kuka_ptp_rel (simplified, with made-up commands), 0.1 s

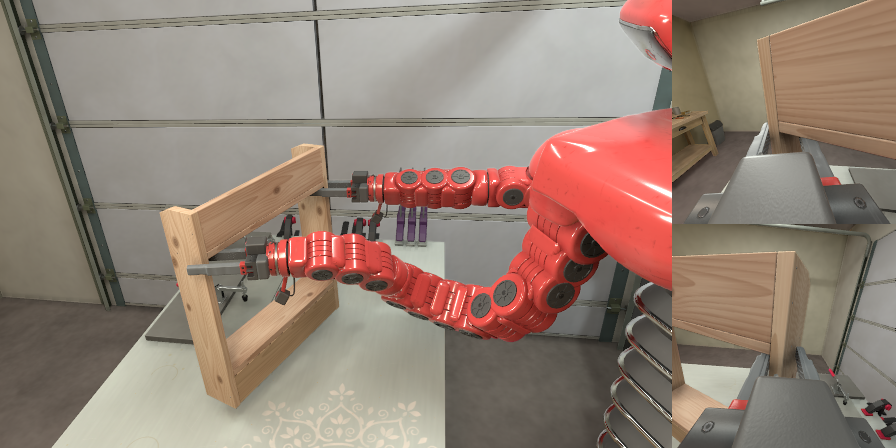R joints -16 33 -26 -2 71 1 -64, 570 542 396, 42 91 -2, 91 -42 -1, 34. L joints 88 13 -29 28 -28 -19 -32, 293 824 401, 24 97 -1, 97 -24 -1, 37. Torso joints 726. Camera -547 738 874, 87 -19 -46, -24 -97 -6

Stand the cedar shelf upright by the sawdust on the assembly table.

R: PTP_REL {A1 -2.81, A2 0.09, A3 0.62, A4 -0.23, A5 -0.13, A6 0.54, A7 0.44}
R: GRIP(29.3)
L: PTP_REL {A1 5.63, A2 1.32, A3 0.66, A4 -2.50, A5 6.28, A6 0.99, A7 1.26}
L: GRIP(32.9)
